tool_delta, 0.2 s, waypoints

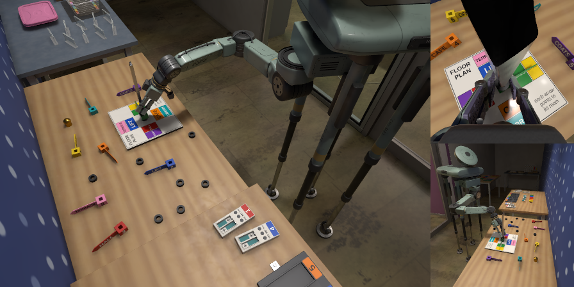R -313 857 945, -57 82 -1, -2 0 100, 29. Base. Camera 944, 0 76 65, 100 0 0

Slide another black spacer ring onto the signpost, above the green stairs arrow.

R494501508499500499516
